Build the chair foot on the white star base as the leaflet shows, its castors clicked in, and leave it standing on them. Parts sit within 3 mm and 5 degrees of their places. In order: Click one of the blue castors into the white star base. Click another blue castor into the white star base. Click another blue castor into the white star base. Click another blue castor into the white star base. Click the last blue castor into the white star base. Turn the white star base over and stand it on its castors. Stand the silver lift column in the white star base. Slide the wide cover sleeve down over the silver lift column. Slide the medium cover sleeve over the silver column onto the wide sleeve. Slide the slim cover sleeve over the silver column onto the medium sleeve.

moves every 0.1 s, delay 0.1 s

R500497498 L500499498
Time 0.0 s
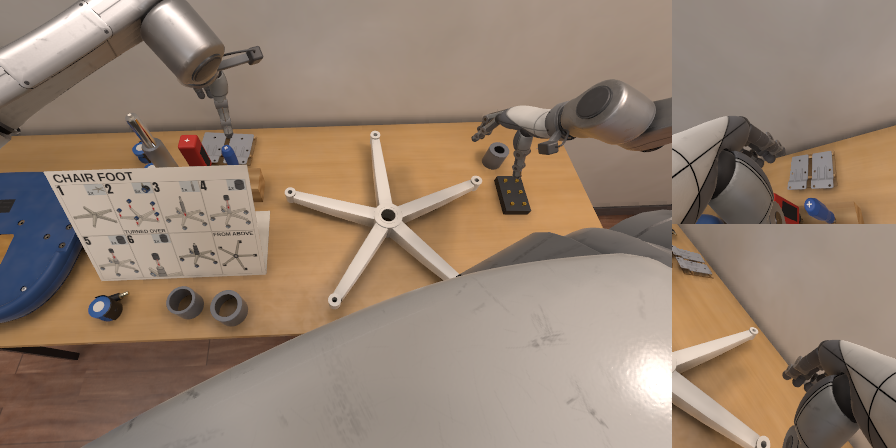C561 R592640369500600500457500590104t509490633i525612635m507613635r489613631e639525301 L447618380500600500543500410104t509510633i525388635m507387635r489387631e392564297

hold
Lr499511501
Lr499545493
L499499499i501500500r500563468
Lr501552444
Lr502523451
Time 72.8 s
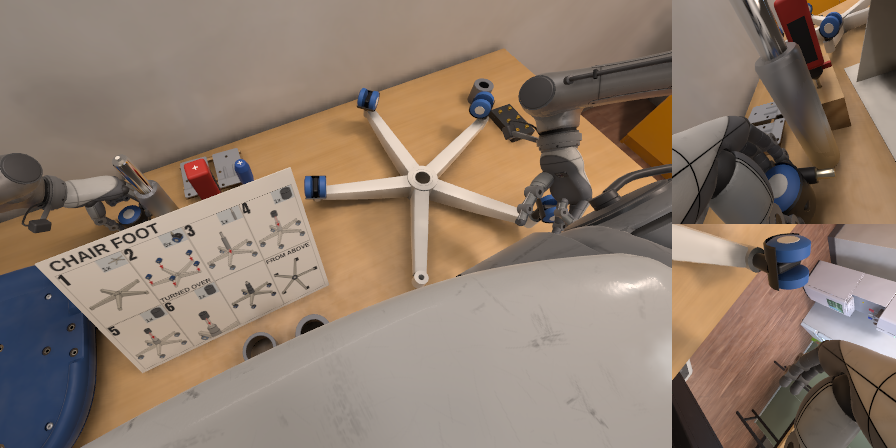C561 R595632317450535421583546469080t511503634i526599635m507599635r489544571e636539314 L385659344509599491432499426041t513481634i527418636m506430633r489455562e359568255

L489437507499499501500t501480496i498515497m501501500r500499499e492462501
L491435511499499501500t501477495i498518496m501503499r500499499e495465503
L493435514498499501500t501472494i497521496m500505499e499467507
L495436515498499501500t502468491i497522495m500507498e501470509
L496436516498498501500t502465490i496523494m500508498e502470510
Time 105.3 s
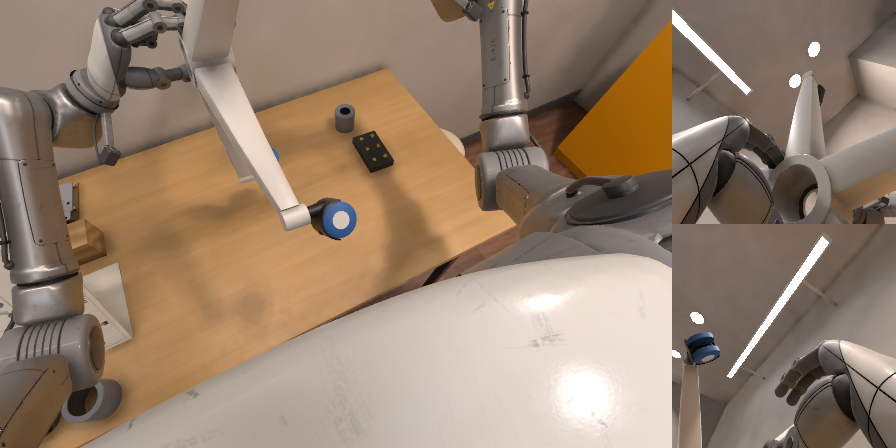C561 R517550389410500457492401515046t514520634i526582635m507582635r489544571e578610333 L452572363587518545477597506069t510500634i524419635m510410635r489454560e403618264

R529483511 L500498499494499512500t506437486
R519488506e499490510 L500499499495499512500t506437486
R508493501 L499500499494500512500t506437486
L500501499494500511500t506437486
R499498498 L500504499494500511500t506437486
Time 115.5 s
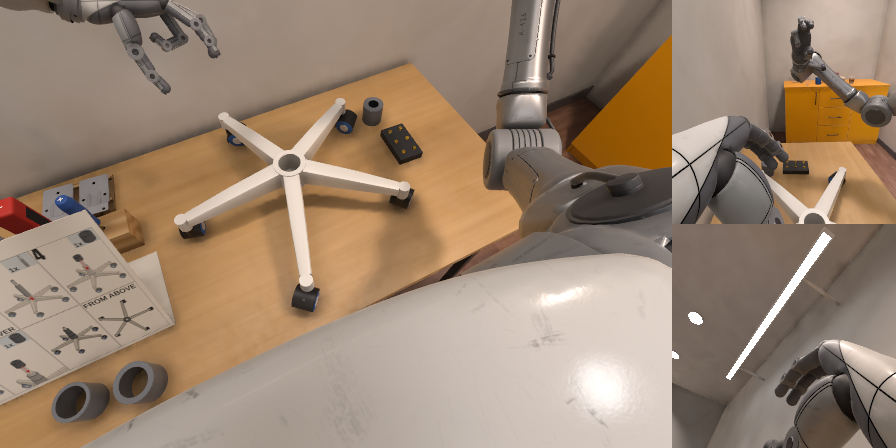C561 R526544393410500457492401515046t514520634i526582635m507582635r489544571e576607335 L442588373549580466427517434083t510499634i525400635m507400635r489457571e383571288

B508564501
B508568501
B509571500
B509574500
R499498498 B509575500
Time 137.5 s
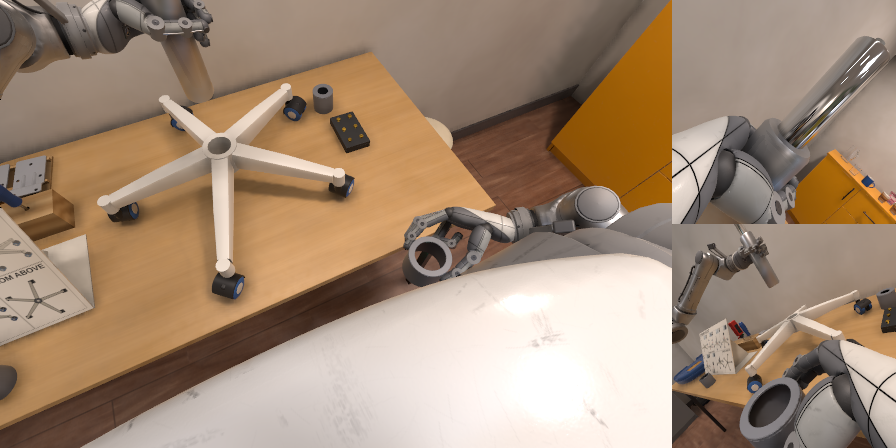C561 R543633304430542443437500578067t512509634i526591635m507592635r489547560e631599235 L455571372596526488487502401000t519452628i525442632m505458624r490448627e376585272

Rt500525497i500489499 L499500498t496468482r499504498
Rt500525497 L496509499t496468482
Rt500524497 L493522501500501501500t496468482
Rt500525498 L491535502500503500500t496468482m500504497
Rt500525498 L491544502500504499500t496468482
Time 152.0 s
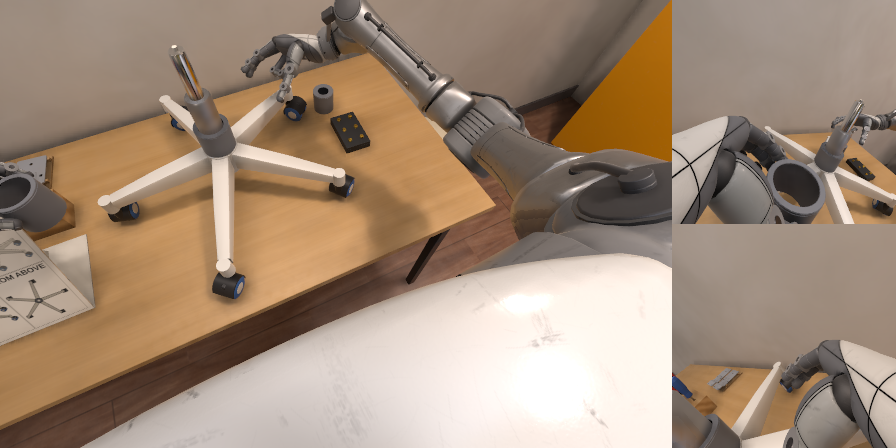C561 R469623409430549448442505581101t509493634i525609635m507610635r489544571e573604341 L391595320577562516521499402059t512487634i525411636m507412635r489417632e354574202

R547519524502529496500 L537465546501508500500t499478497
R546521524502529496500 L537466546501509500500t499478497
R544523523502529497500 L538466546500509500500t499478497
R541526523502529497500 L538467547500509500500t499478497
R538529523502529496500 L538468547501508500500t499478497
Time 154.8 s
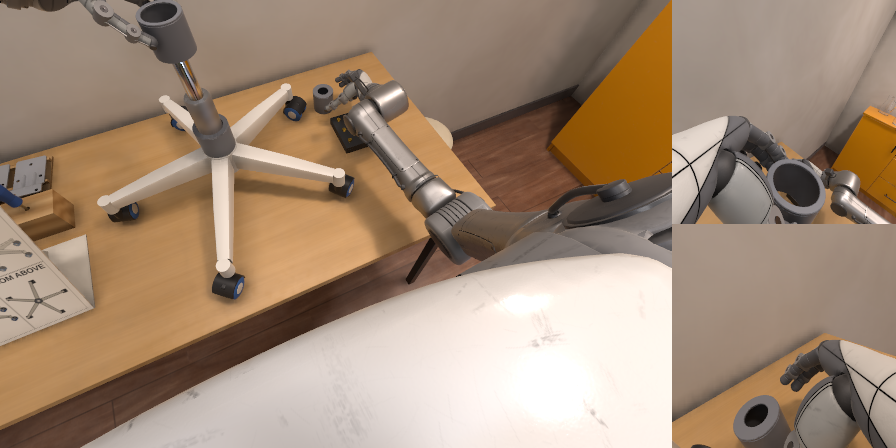C561 R501660440427562529537500593083t511502634i525600635m507601635r489544571e557628317 L437576377577562486482499402059t512487634i526412636m507412635r489417632e374573276

R483512506t502510500i500489500m500489500 L499543498t498477496m499508498e504520495
R489508503t502510500i500489500m500489500 L500544498t498477496
R495503501500500500500t502511500i500489500m500489500 L501543498t498477496
Rt502509500i500495500m500495500 L501542498t498477497
Rt500498500i500495500m500495500 L501536499t498477497
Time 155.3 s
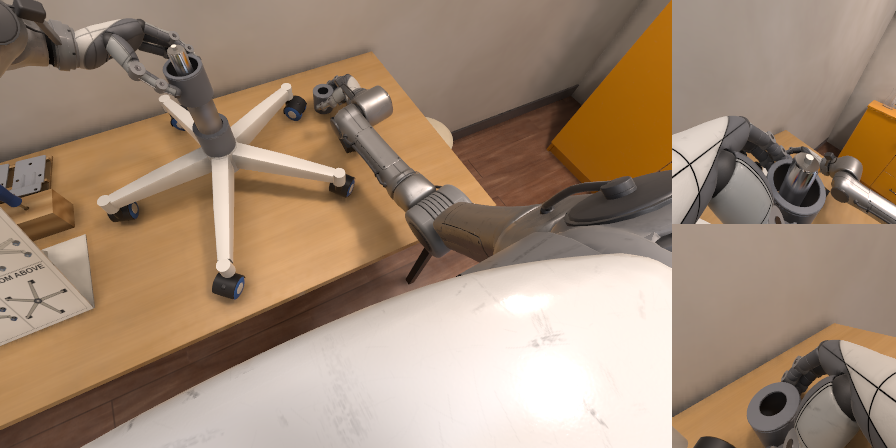C561 R496664442427561530538500593054t513515634i525585636m507586636r489544571e551627319 L437599376577562485482499402059t512487634i526412636m506412635r489417632e377584273

Rt500504499i500498499m500497499 L500528499t498477497
Rt501513498i500494499m500494498r500500497 L500515499t498477497m500507499
Rt502523497i499492499m500492498 Lt498477497
Rt501522497i499491499m500491498r500500497 Lt498477497
Rt501522497i499488499m500489498r500500497 Lt498477496i498513498
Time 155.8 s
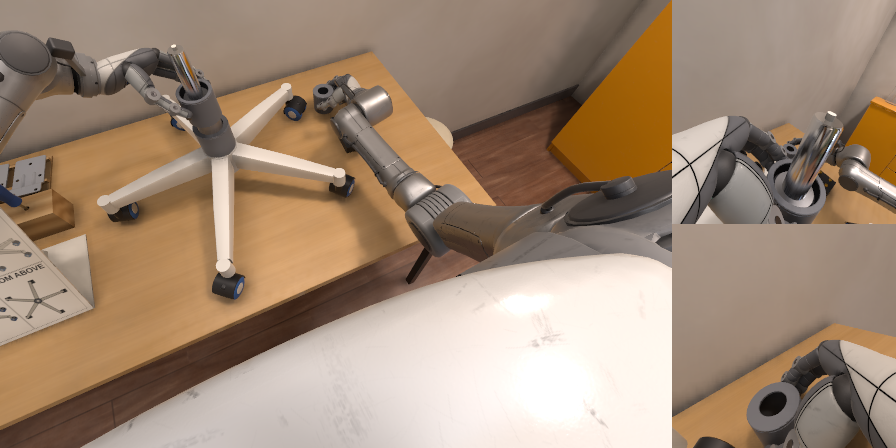C561 R496664442427562530538500593052t513516634i525584635m507585635r489544568e550627319 L437607376577562486482499402059t512487634i526412636m507412635r489417632e378588272

Rt501522496m500488497r500500497 Lt498477496
Rt501522496r500500497 L501500499500500501500t498477496
Rt501522496r500501497 L501502499t498477497
Rt501522496r500501497 L501507499t498477497
Rt501522496r500501497 L500512499t498477497
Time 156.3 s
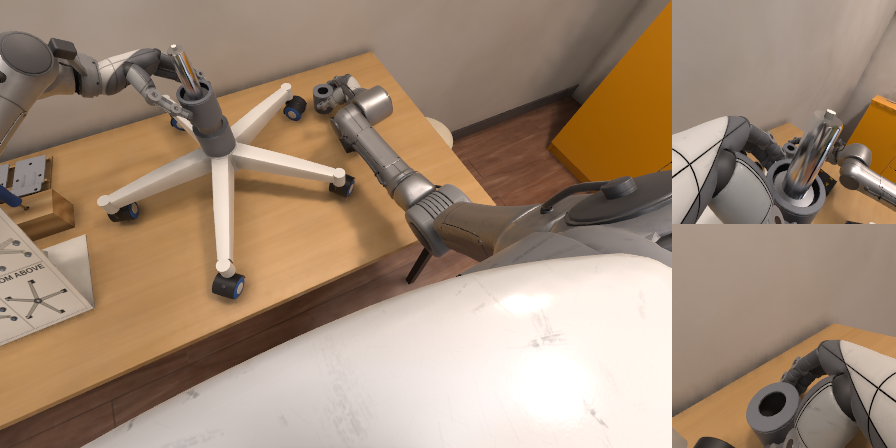C561 R496664442427562530538500593051t513516634i526583636m507584635r489545563e550627319 L437608377577563486482499402059t512487634i525412635m507412635r489417632e379588272

Rt502522496r500501497 L500514499t498477497
Rt502522496 L500513499t498477497
Rt502522496r500501499 L500508498t498477497
Rt502522496m499489498 L501502498500500500500t498477497
Rt502522496 Lt498477497
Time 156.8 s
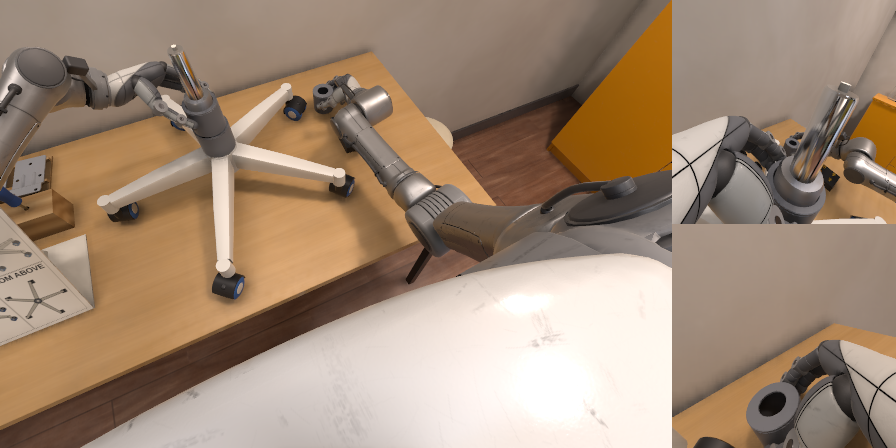C561 R496664442427562530538500593051t513516634i526583636m507584635r489546560e550627319 L437614376577563486482499402059t512487634i525412635m507412635r489417632e380591271

Rt502522496 Lt498477497
R500496499t502522496 Lt498484498i499509499m500505499
R499485499t502522496 Lt499495500i500503500m500502500
R499471498500499500500t502522496 L500499499t500501500i500499500m500499500r500499500
R494457492500496500500t502522496
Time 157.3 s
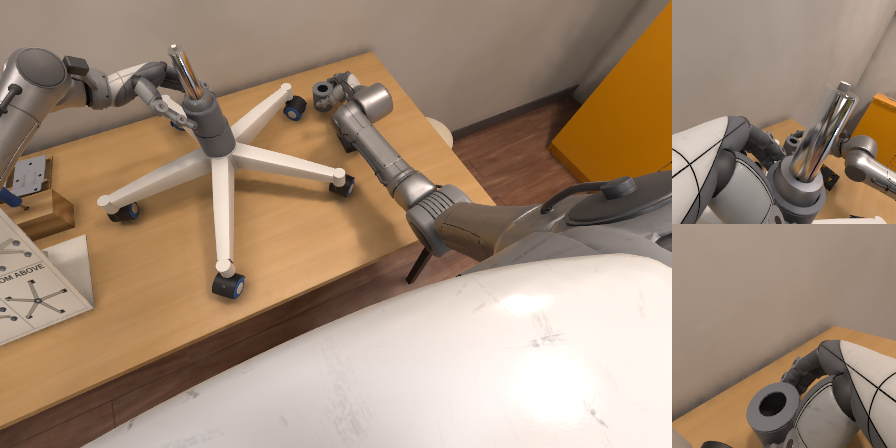C561 R496658442427562530538500593051t513516634i525583636m507584635r489546560e552627319 L437614376577563485482499402061t512489634i525411635m507412635r489417632e380591271

R489450485500491500500t502522496 L500498499i500499500m500499500r500498500
R483447479500487500500t502522496e528490512 Lt500501500i500499500m500499500r500498500
R479447475500484500500t502522496 L499497499t500503500i500497500m500497500r500496500
R476448473500483500500t502522496 L498497499t499507500i500493500m500493500r500491500
R475448471500482500500t502522496 L495495500t499508500i500491500m500491500r500486500
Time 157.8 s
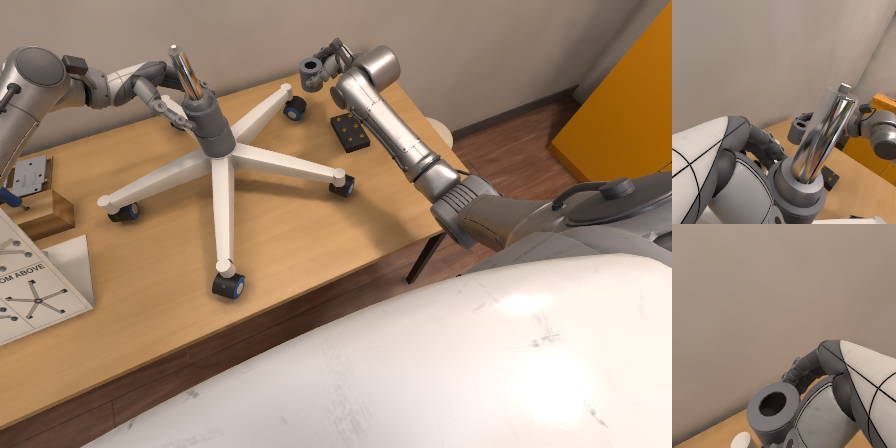C561 R487633431423562514517500598051t513516634i525583636m507584635r489546560e564623323 L436613377577563485482499402069t512492634i525406635m507407635r489411632e380590272

R474448471500482501500t502522496 L487489501t499509500i500490500m500489500r500485500
R474449470499482501500t502522496 L479481502t499507500i499492500m500491500r500489500
R473450469499481500500t502522496 L469472504
R473451469500481500500t502522496 L462466502i500499500
R472451469500482500500t502522496 L457462492
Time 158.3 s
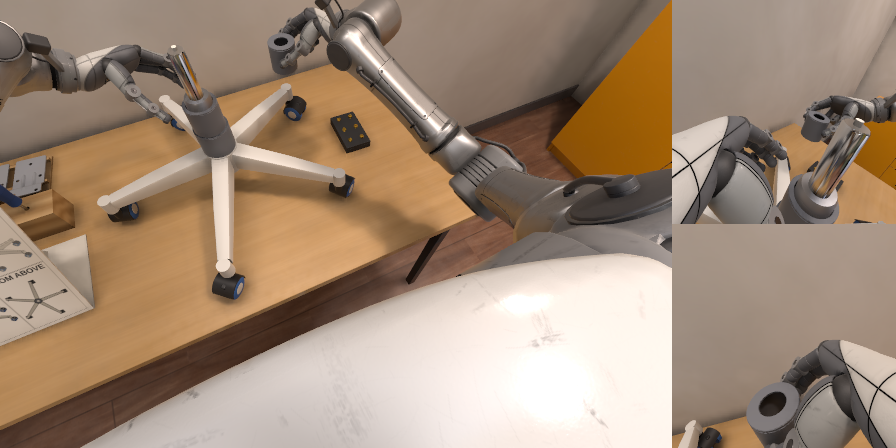C561 R473608415422562489486500599051t513516634i525583636m507584635r489546560e570613333 L424603379577563486482499402091t510502634i525395635m507395635r489395632e376583273

R471451468500482500500t502522496 L455465480e479477487
R470452467500481500500t502522496 L453473468
R471452467500481500500t502522496 L452482460
R470453466499481500500t502522496 L453490456
R469455466499481500500t502522496 L455493455
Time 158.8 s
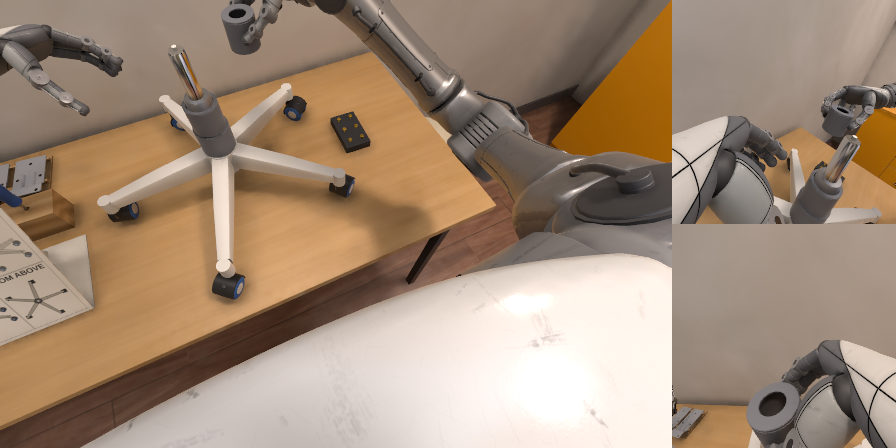C561 R458584398430562465456500590051t513516634i525583636m507584635r489546560e565600345 L400591363577563486483499402091t510502634i525396635m507395635r489395632e364576259

R468456465500480501500t502522496 L455495456
R468457465500479501500t502522496 L458495458
R468462465500478501500t502522496 L466494466
R470472467500480500500t502522496 L476494476
R479493476500487500500t502522496 L488496488e497494496
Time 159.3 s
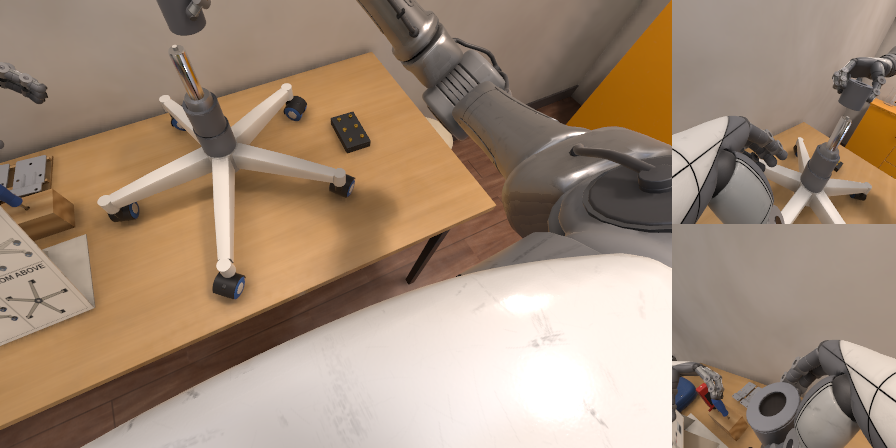C561 R442565380446562443427500569051t513516634i525583636m507584635r489546560e552586355 L380588345577563486483499402091t510502634i525396635m507395635r489395632e358574244

R489509487t502522496 L497499496
R498510495499499501500t502522496
Rt502522496
R502499499t502522496
Rt502522496
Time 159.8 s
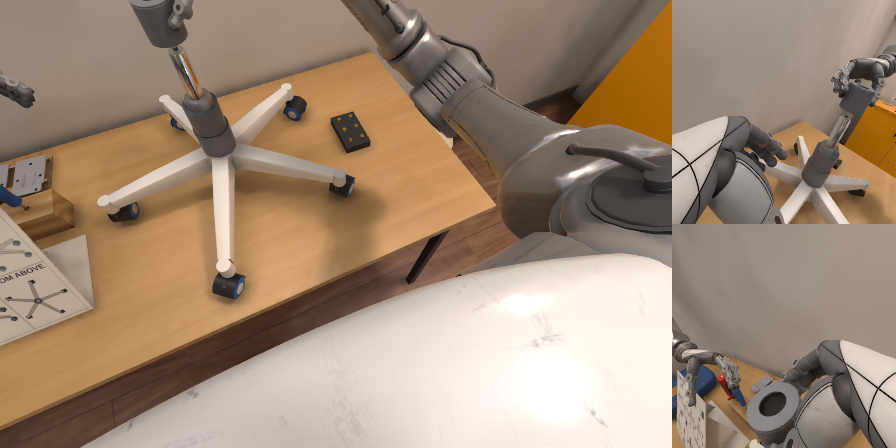C561 R439568377449561440424500565051t513516634i525583636m507584635r489546560e549588354 L379588344577563485482499402091t510502634i525396635m507395635r489395632e357573243

Rt502522496
Rt502522496i499488498
Rt502522496 L503499500
R502500500t502522496
Rt502522496
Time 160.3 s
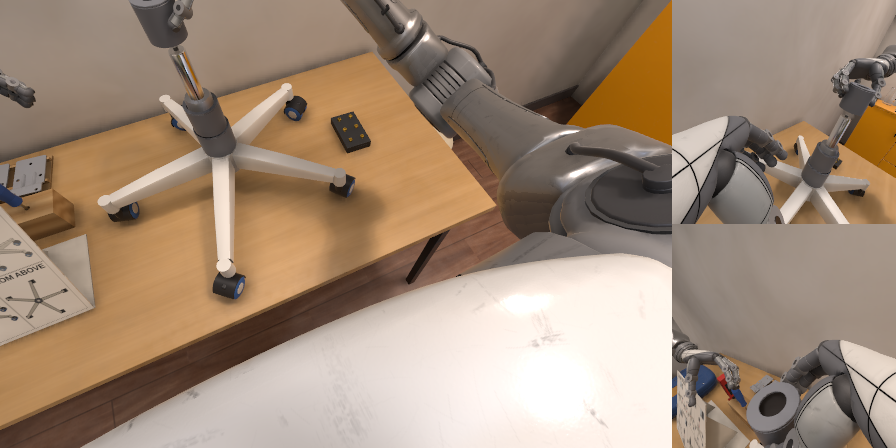C561 R439568377449561440424500565051t513516634i526583636m507584635r489546560e549588354 L379588344577563485482499402091t510502634i525396635m507395635r489395632e357573243

R502499499t502522496
Rt502522496
Rt502522496
R502506500t502522496
R502518500t502522496
R502529500t502522496
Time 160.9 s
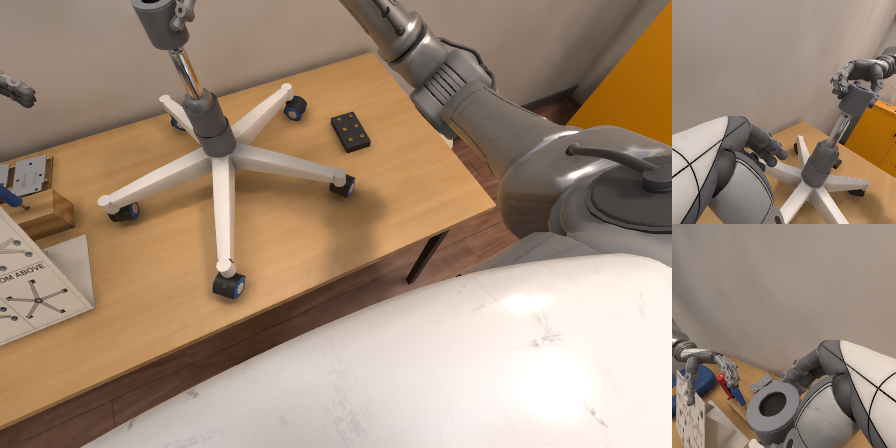C561 R440572377449562440424500565051t513516634i526583636m507584635r489546560e550590353 L379588344577563485482499402091t510502634i525396635m507395635r489395632e357573243

R502535500t502522496
R502534499t502522496 L502498500
R502528499500500500500t502522496
R502518499t502522496
R501508499t502522496
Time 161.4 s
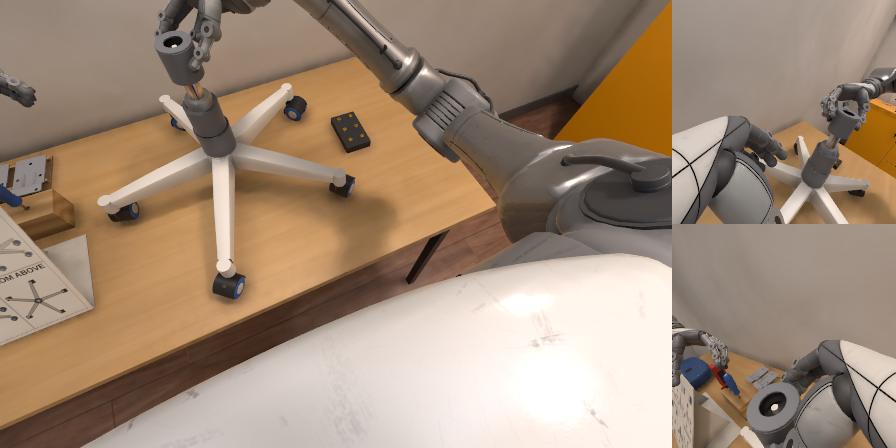C561 R440586377449561440424500565051t513516634i526583636m507584635r489546560e552597349 L380588345577563485482499402091t510502634i525396635m507395635r489395632e357573243

R501501499t502522496
Rt501522496
Rt501522496
Rt501522496
Rt501522496
R501500500t501522496
R501503500500500499500t501522496
R501507499t501522496
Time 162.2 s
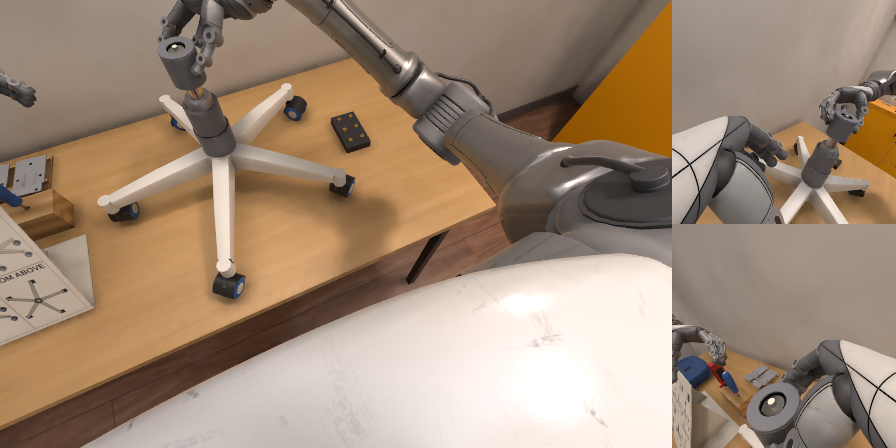C561 R440588377449562440424501565051t513516634i526583636m507584635r489546560e552598348 L380588345577563485482499402091t510502634i525396635m507395635r489395632e357573243

R501512499t501522496
R501518499t501522496
R501521500t501522496
R502522499t501522496
R502518499t501522496
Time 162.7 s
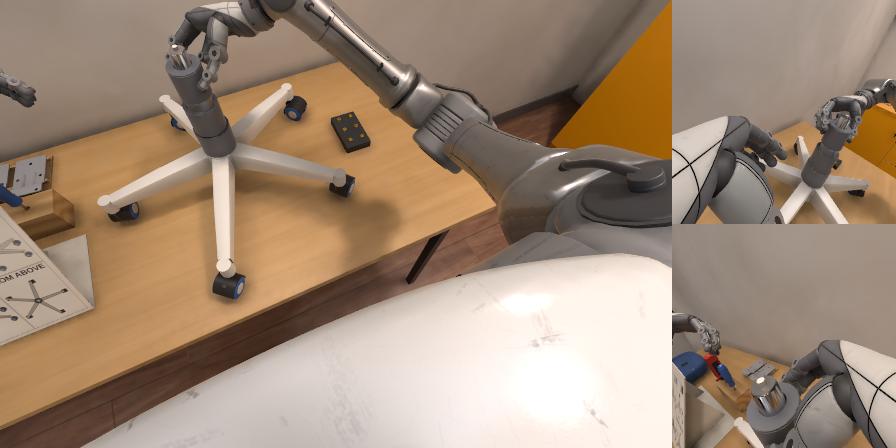C561 R440596377450562440424501565051t513516634i526583636m507584635r489546560e553601346 L380588345577563485482499402091t510502634i525396635m507395635r489395632e357573243

R501511499t501522496
Rt501522496
Rt501522496
Rt502522496
Rt501516498i499492499m500492498
R502499500t500505500i500498500m500498500
Rt500499500i500501500m500501500
hold
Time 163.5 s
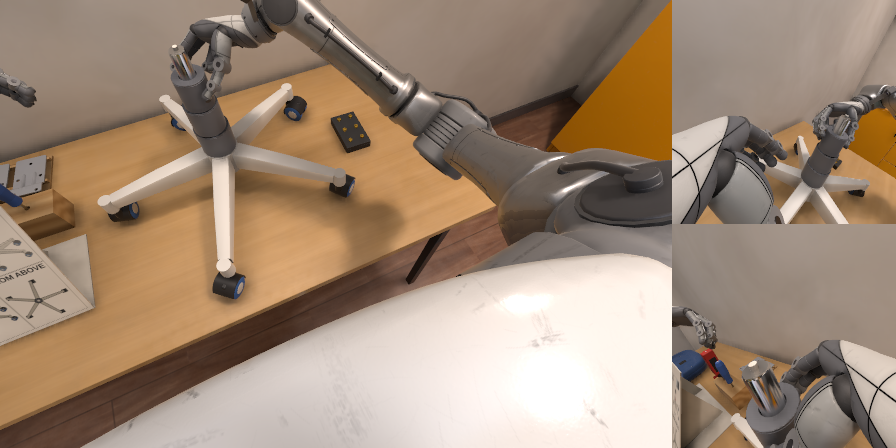C561 R440600377450562440424501565055t513514634i526584636m507585636r489546560e553603345 L380588345577562485482499402091t510502634i525396635m507395635r489395632e357573243

Ri500501500m500501500
R502498500t500499500i500501500m500501500
Rt500497500i500503500m500503500
R503497501t499494500i500508500m500507500r500499504
R505495503t499492500i500510500m500509500r500499506
R510488510t499491500i500511500m500510500r500499506
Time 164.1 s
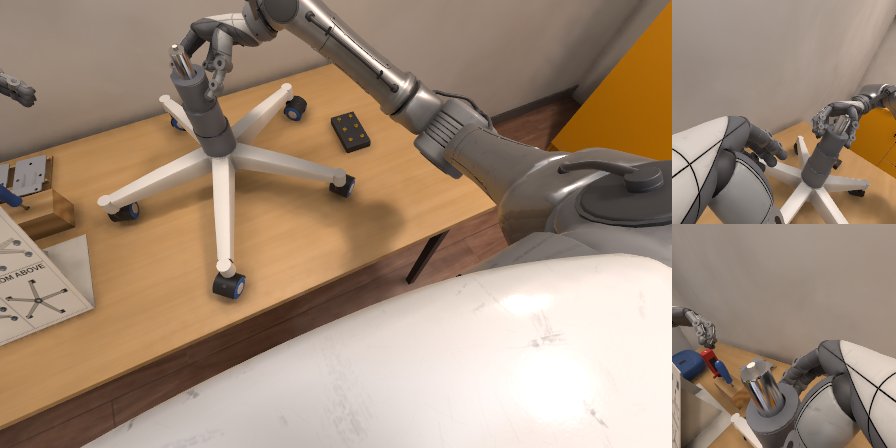C561 R440600378450562440424501565065t512510634i526591636m507591636r489546563e553603345 L380588345577562485482499402091t510502634i525396635m507395635r489395632e357573243

R515481517t499493500i500508500m500508500r500499505
R522471525r500498505
R527465531
R532466538
R534471540
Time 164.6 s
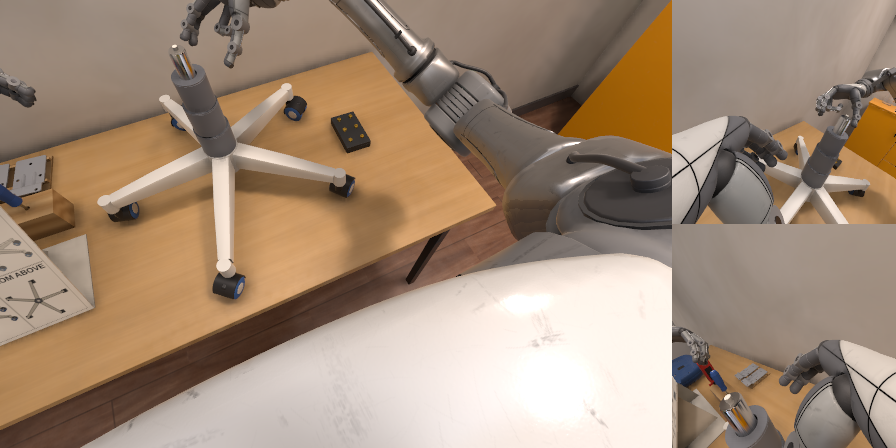C561 R452586392450562440424501565083t510501634i526600636m507600636r489543571e557591352 L380588345577563485482499402091t510502634i525396635m507395635r489395632e357573243

R530479535
R522485526
R512492513
R504497504500500500500
R501500499
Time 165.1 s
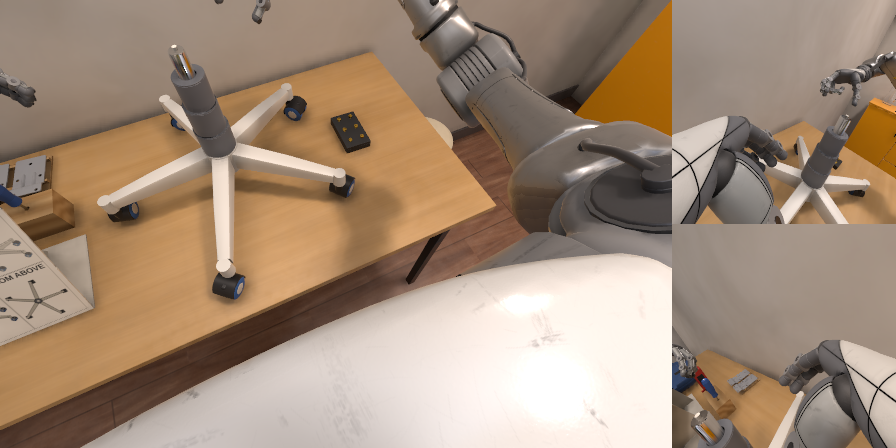C561 R461579403450562439424501565083t510501634i526600636m507600636r489543571e559584355 L380588345577563485482499402091t510502634i525396635m507395635r489395632e357573243

hold
hold
hold
hold
hold
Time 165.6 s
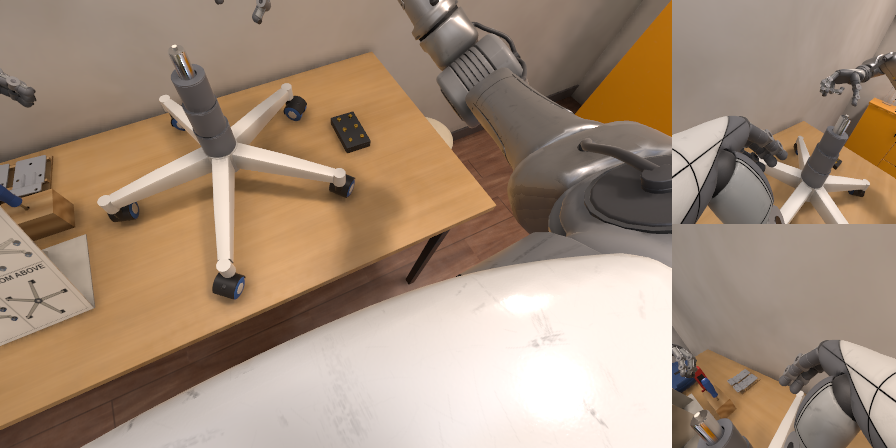C561 R461579403450562439424501565083t510501634i526600636m507600636r489543571e559584355 L380588344577563485482499402091t510502634i525396635m507395635r489395632e357573243

hold
hold
hold
hold
hold
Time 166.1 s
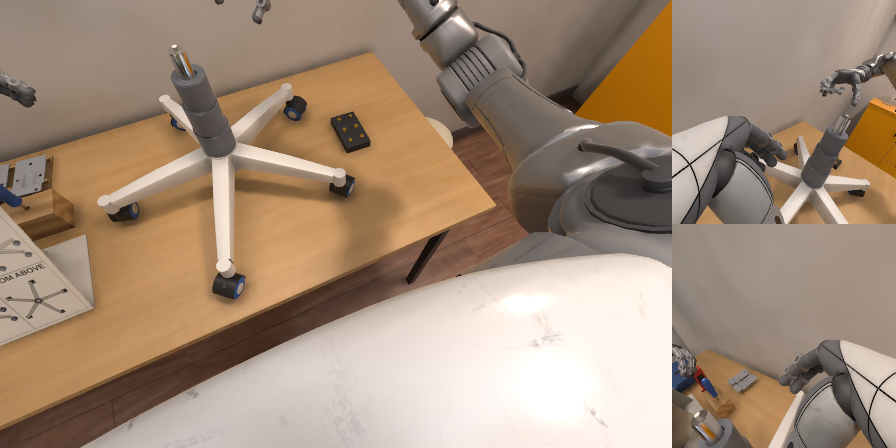C561 R461580403450562439424501565083t510501634i526600636m507600636r489543571e559584355 L380588345577563485482499402091t510502634i525396635m507395635r489395632e357573243

done
